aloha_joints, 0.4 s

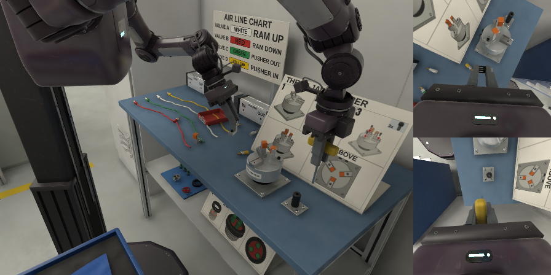R joints 112 25 -138 80 -55 26 -157, 572 -216 217, 0 0 -100, 85 53 0, 17. L joints 14 42 -35 122 -62 -49 -101, 433 91 166, 43 -32 -84, -60 -80 0, 15. Torso joints 894. Base. Camera 270 -707 581, 8 85 -51, 100 -9 0
[0.251, 0.739, -0.608, 2.130, -1.077, -0.847, -1.761, 0.14, 1.951, 0.433, -2.405, 1.396, -0.958, 0.445, -2.736, 0.16, 0.894, 0.000, 0.000, 0.000]

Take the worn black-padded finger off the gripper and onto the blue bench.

[0.030, 0.871, -0.688, 2.060, -0.535, -0.797, -2.082, 0.00, 1.947, 0.430, -2.406, 1.390, -0.956, 0.447, -2.738, 0.00, 0.894, 0.000, 0.000, 0.000]
